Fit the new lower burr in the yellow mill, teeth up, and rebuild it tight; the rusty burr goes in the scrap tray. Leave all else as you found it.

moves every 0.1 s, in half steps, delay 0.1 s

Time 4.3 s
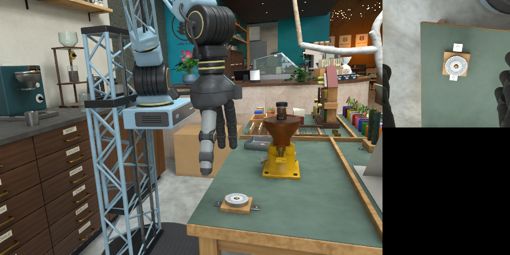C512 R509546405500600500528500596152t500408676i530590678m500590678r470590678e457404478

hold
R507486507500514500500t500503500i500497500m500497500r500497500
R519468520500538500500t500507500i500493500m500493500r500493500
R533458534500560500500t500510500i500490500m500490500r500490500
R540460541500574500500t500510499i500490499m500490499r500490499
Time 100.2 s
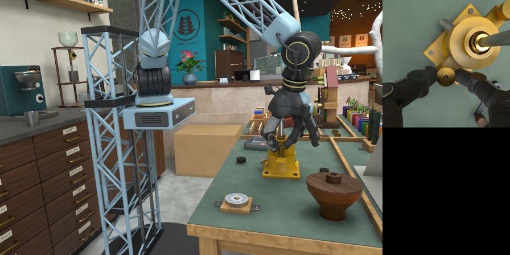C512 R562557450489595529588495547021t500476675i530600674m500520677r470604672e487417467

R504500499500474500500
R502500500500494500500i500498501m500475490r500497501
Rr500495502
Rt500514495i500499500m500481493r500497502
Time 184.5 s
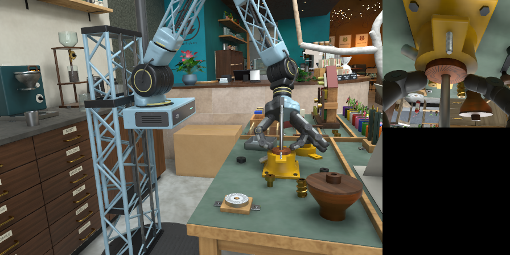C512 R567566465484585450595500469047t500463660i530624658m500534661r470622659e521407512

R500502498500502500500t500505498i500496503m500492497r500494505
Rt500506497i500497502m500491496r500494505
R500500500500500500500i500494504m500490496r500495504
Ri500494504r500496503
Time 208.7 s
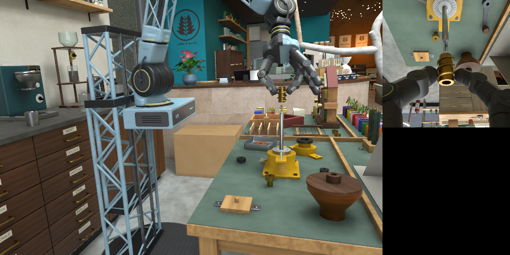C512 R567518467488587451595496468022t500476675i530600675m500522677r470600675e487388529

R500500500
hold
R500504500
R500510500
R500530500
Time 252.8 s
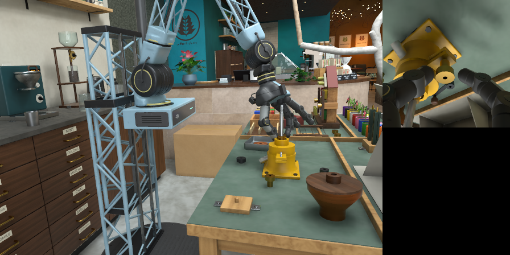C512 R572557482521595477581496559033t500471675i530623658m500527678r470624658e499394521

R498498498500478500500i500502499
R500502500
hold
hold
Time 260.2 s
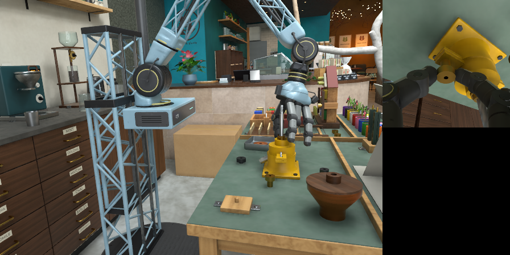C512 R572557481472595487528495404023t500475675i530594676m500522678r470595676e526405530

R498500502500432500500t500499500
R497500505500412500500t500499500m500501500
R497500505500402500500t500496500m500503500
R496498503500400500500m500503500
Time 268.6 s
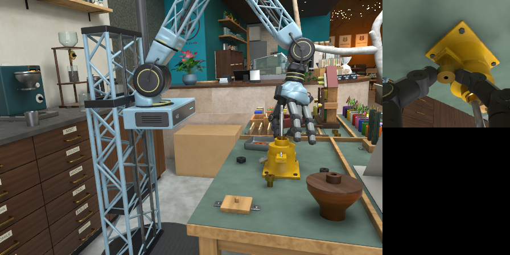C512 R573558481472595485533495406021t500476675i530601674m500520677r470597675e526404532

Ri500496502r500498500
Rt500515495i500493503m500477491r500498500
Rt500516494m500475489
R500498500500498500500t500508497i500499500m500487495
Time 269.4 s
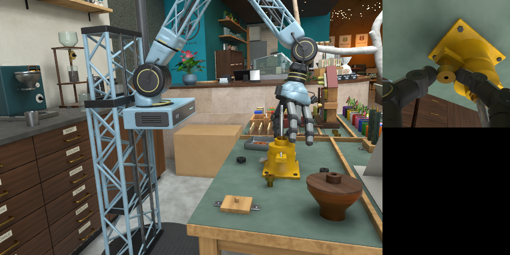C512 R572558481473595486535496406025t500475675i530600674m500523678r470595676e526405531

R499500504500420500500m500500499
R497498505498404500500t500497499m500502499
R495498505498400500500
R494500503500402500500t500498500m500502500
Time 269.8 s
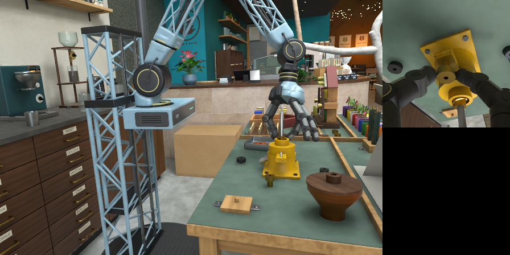C512 R572558482485595473580496440028t500473675i530601674m500524677r470595676e521401533

R494500501500402500500i500508495m500502501r500510495
R496500499500406500500i500516490m500502501r500517491
R496498501500414500500t500499501i500516489r500517490
R496498499500422500500i500515489m500501500r500516489
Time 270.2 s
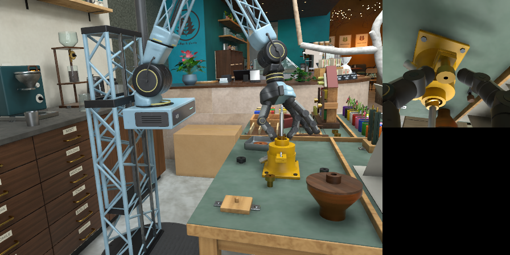C512 R572558482506595469600496506031t500471675i530611667m500526678r470607670e511396532

R496498499500434500500i500510492m500501500r500513490
R496498499502446498500r500510492
R496498499502452500500i500503497r500506495
R497498496500456500500e471496468
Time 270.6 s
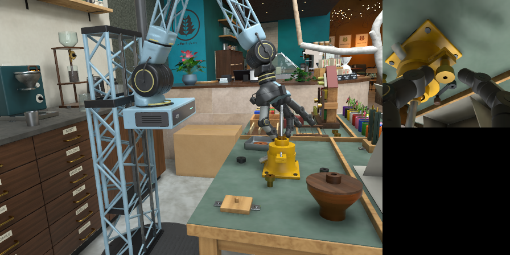C512 R571557482519595475586496551033t500470676i530623658m500527678r470622659e503394526

R500498498500470500500i500501499
Rt500499500r500501499
R500500500502498500500
R500500500
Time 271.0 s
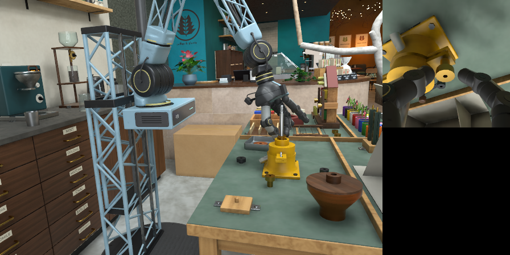C512 R571557482523595479575496566033t500471676i530624657m500527678r470624657e498393521

hold
hold
hold
R500504498t500502500m500498500
R500506500500502500500t500504500m500495500
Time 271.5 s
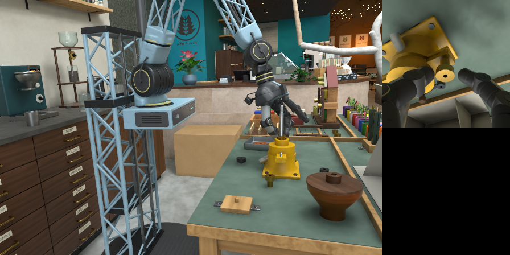C512 R571557482523595480575496566033t500471675i530624657m500527678r470624657e498393520

R500504500500504500500
R500504500500504500500t500504501m500495500
R500502500500508500500t500498500m500495500e512500514
R502502500500514500500t500499500m500499500
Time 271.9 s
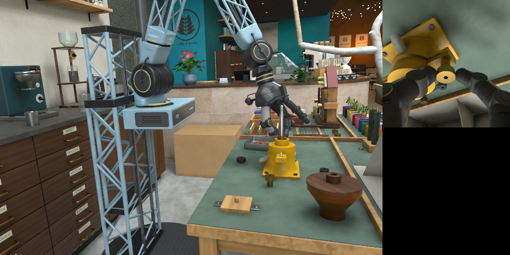C512 R571557482523595479577496564024t500475676i530624657m500523678r470624657e499394521

R502500502500528500500t500506498i500497503m500489496r500497503e517502522
R502500500500542500500t500515495i500494505m500480491r500493506e519504522
R502500500500550500500t500520493i500493506m500473488
R502500502500552500500t500518493i500492506r500492506
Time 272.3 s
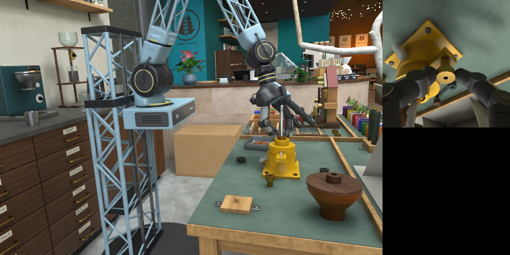C512 R572558482516595474592496539021t500476675i530619661m500520677r470619662e504394527

R504498501500566500500i500492506m500473488r500492506
R504498501498582500500i500492506r500492506
R506498499498596500500i500492505r500492505
R506498499500602500500i500492505r500492505
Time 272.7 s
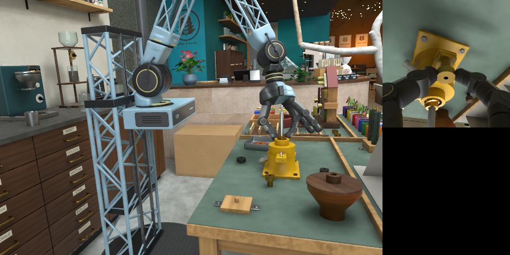C512 R572558482502595469600496492021t500476675i530611667m500520677r470611668e510396532

R506498497500606500500i500492505r500492505e551526503
R504498497500606500500i500492505r500492505
R503498495500606500500i500492504r500493504
R501498496500606500500
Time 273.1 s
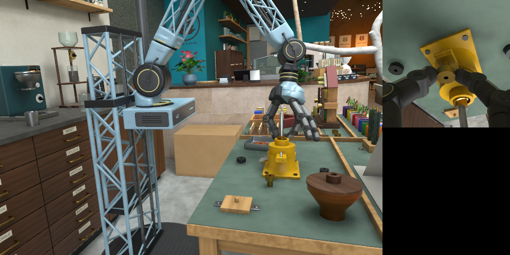C512 R572558482477595479557495418021t500476675i530600674m500521677r470601674e524403533

R501498496500578500500
R500498498500536500500i500496501
hold
Rt500515495i500498501m500477491r500499500
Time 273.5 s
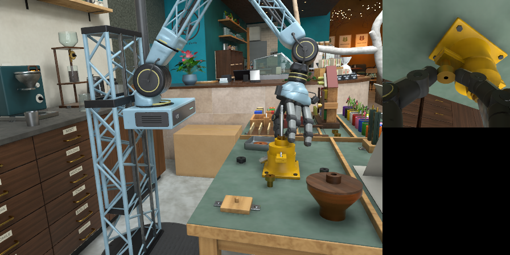C512 R573558481471595488524495403021t500476675i530594676m500520677r470599675e528406532

Rm500475490
R500498500500496500500t500508498m500488496
Rt500500499m500499500r500501500
R498498502500484500500t500499500m500501500
R498500502500468500500
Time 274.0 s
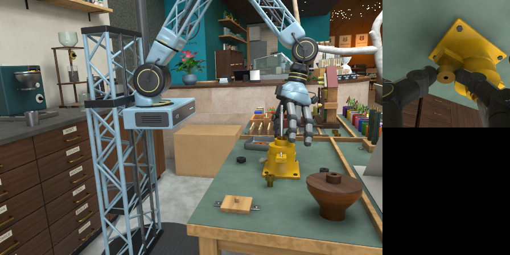C512 R573558481471595488525495403022t500475675i530595676m500521678r470598675e528406532

R498500502500444500500t500499500m500500499
R498500502500418500500i500502499m500501499r500502499
R497498505500404500500t500497500m500503500
R495498505500400500500t500497500m500503500
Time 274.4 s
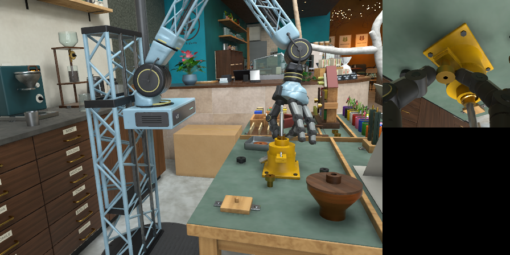C512 R572558482480595476568496427027t500473675i530595676m500523677r470599675e521401534

R494500503500400500500t500498500i500506497m500503500r500505497
R494500501500402500500i500516491r500513492
R494500501500406498500i500517490r500518488
R496500501500414498500t500499500i500516490r500517488
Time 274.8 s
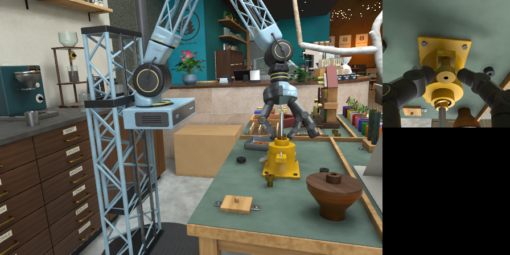C512 R572558482501595469600496492032t500471675i530606671m500526678r470608670e511396532

R496498499500424500500i500513491r500511491
R496498499500436500500i500511492m500501500r500507494
R496498499500448500500i500507494
R498498498500452500500r500505496e472494472
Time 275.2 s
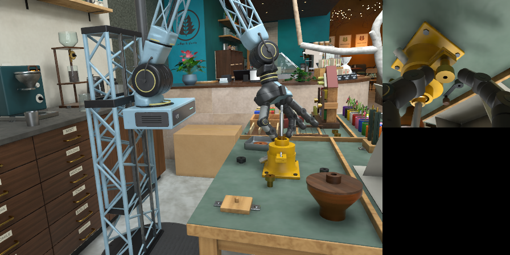C512 R571557482517595474590496544033t500470675i530623659m500527678r470621661e503394526

R499496496500456500500i500502498e474496471
R498498498502472500500i500504496r500502498
hold
hold
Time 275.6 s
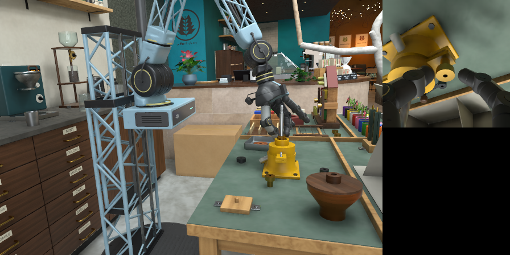C512 R571557482523595479576496565033t500471675i530622660m500528678r470625657e499393522

R500500500500500500500t500499501
Rt500500501i500503497
R500502500t500503501m500496501
R500506500500502500500t500504500m500493500
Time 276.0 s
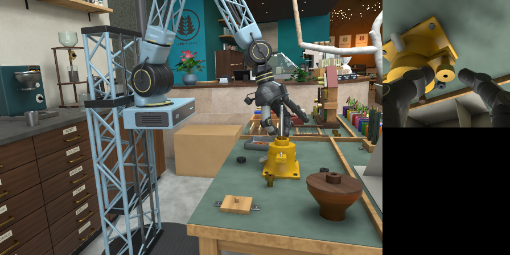C512 R571557482523595480575496566033t500471676i530622660m500528678r470625657e499393521

R500506500500504500500t500505500m500496500
R502504500500504500500t500499500m500495500
R502502500500508500500t500499500m500499500
R502500500500512500500t500506498i500502498m500489496r500497503
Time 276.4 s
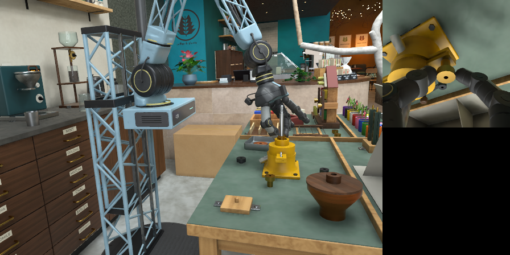C512 R571557482523595479577496564025t500474676i530621660m500522678r470625657e500394523

R502500500500526500500t500514496i500498501m500480492r500493506
R502500502500542498500t500519493i500495504m500472488r500493506e522504527
R502500502500550498500i500493505r500492506
R502500502500552500500t500519493i500495504r500492506
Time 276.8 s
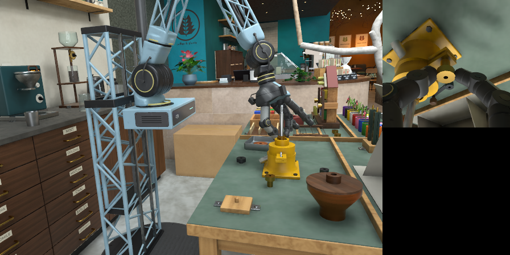C512 R571558482518595474589495545021t500476675i530614666m500520677r470619662e504394528

R504500501500562502500i500497502m500473488r500492506
R504500501500578500500r500492505e540514525
R506500499500592500500i500499500r500492505
R506500499500600500500i500501499r500492505
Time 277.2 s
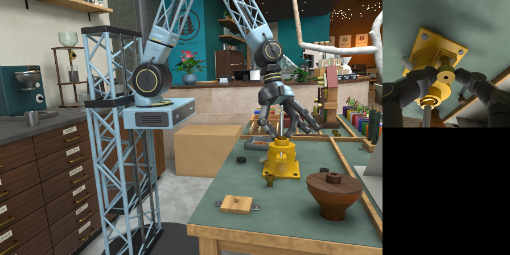C512 R572558482506595470600495504021t500476675i530607671m500521677r470610668e510396532

R506500499500604500500r500492505
R506500497500606500500
R503500495500606500500
R503500494500606502500
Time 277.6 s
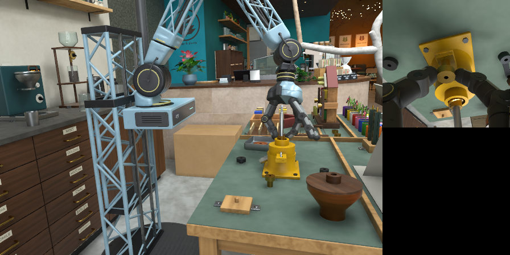C512 R572558482483595474575495433021t500476675i530603673m500521677r470601674e521401534

R501498496500586502500
R500500498500544500500
R498500500500512498500
Rt500516494i500504497m500475489
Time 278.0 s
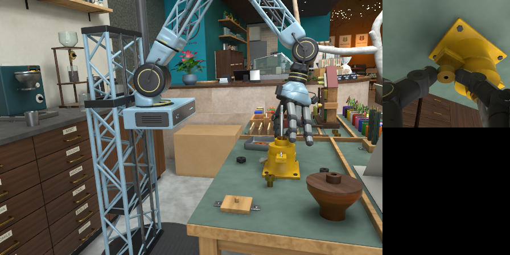C512 R573558481471595488525496403021t500477675i530603673m500521677r470600675e528406533

Rm500473489
Rt500509497i500503498m500485495
R500500500500496500500t500501500i500502499m500498500
R500500500500486500500t500499500i500502499m500500499
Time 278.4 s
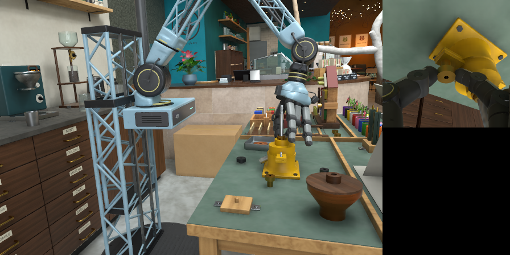C512 R573558481471595488525495403021t500476675i530601674m500521678r470600675e528406533

R498500500500470500500m500500499
R498500502500450500500t500499500m500500499
R499498504500424500500m500501500
R497498505500406500500t500496500i500503498m500504500r500503498
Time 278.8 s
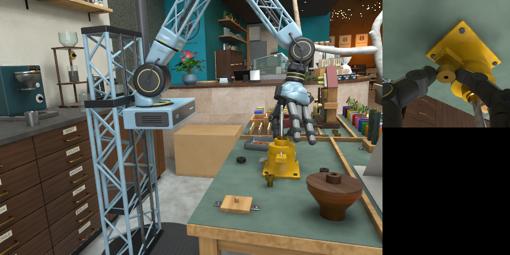C512 R573558482476595481551496414025t500474676i530603673m500523678r470600675e524403534

R494500503498400500500m500505500
R496500503498400500500i500505497m500503500r500506497
R496500503500402500500t500499500i500508495r500513492
R494498501500406500500i500514490r500514490
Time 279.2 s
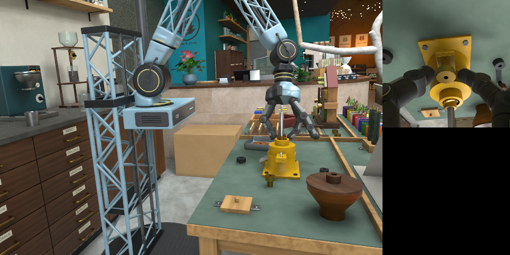C512 R572558482492595470592496462033t500471676i530604673m500527678r470603673e517399535

R494498499500412500500i500510492
R496500501500420500500t500499500i500507494r500511491
R496500499500434500500i500509493r500509493
R497498496502446500500i500509493
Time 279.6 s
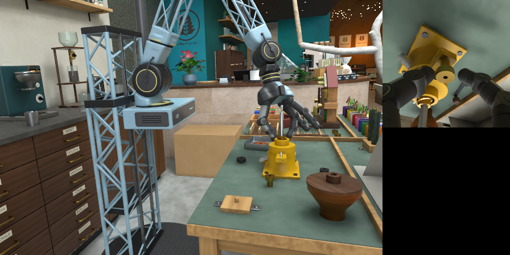C512 R572558482514595472594496533033t500471676i530617664m500527678r470619661e505394529

R496498499502452500500r500503497
R497496496500454500500e472494472
R500496498500468498500r500501499
hold
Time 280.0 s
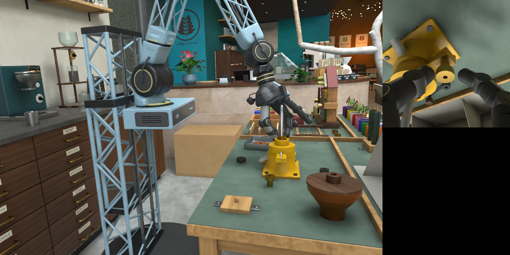C512 R571557482522595478579496561033t500471675i530624657m500527678r470624658e500393524

R498502498502498500500
hold
hold
R500502500500502500500t500499501
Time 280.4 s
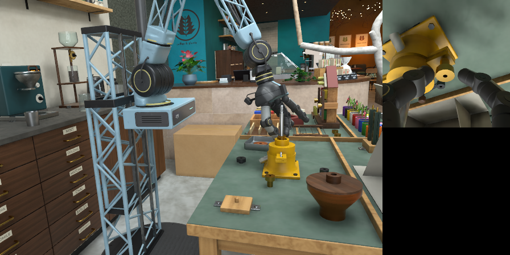C512 R571557482524595480575495566033t500471675i530624658m500527678r470625657e499393522

R500504500t500503501m500497501
R500506500500504500500t500506500m500493500
R500504500500506500500t500504500m500495500
R502504500500508500500t500499501m500494500
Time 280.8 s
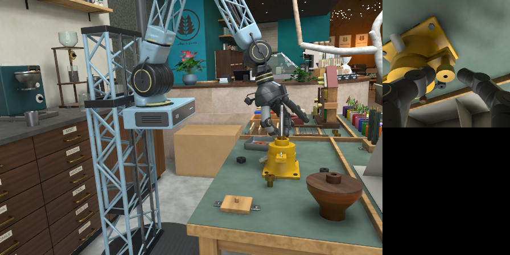C512 R571557482523595479576496565028t500474675i530624658m500525678r470625657e500393522

R502502500500512500500t500503499m500495498
R502500502500526500500t500510497i500498502m500485494r500494505
R502500502500542500500t500517493i500494505m500476489r500493506e522504525
R502500502500550500500t500519493i500490508m500473488r500493506
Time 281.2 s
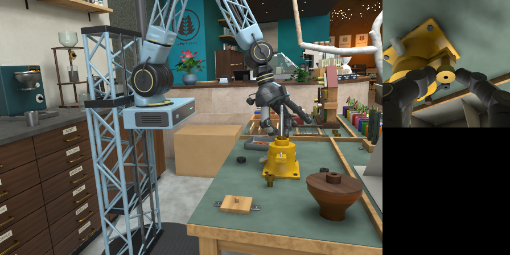C512 R571558482520595476585495552023t500475675i530623659m500521677r470622659e503394527

R502500500500552500500r500492506
R504498501500566500500i500492506m500473489r500492506
R506498499500582500500i500492505r500492506e542514526
R506500499500592500500i500492505r500492505
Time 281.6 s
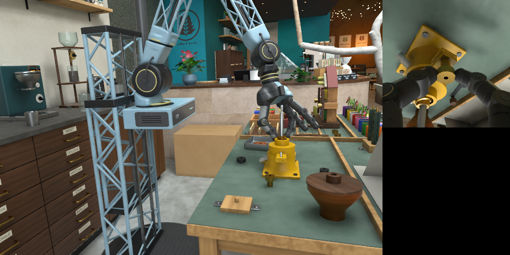C512 R572558482507595470599495510021t500476675i530613667m500521677r470613666e511396533

R506500497500600500500i500492505m500473488r500492505
R506498497500604500500i500492505r500492505
R505500495500606502500i500493504r500492504
R503500494500606502500
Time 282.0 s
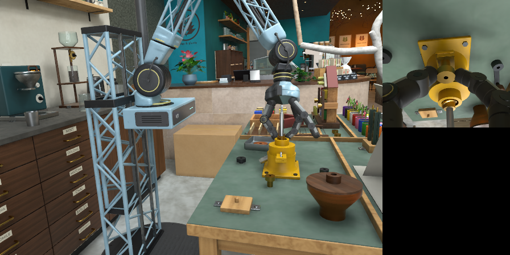C512 R572558482488595472585495448021t500476675i530604672m500521677r470605672e519400535

R501500494500606500500
R499498496500582500500i500498501r500496502
R500498498500540500500
R498500498500510500500
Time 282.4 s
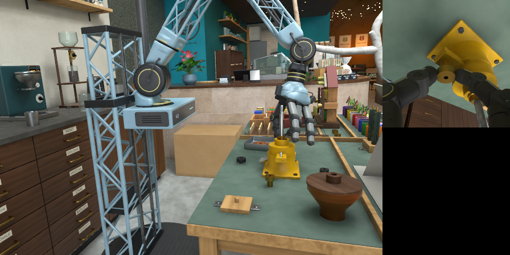C512 R573558481472595487529496404021t500476675i530600675m500521677r470598675e528406534

hold
hold
R498498500500496500500t500509497m500486495
R498498500500492500500t500501500m500499500
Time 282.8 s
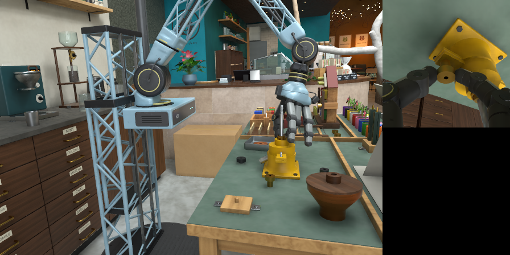C512 R573558481471595488524495403021t500476675i530599675m500521677r470595676e529406534

R498498500500478500500t500499500m500501500
R496500503500458500500
R496500503500432500500t500499500
R499500504500412500500m500501500
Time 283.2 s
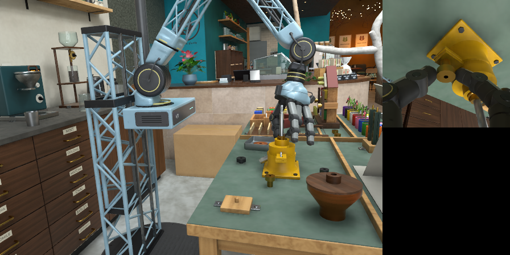C512 R572558482475595482546496411025t500475675i530599675m500523678r470595676e525404535

R497500505500402500500t500496500m500503500
R494500503498400500500
R494498503498400500500i500505497m500503500r500506497
R496498503500402500500t500499500i500515491r500517491
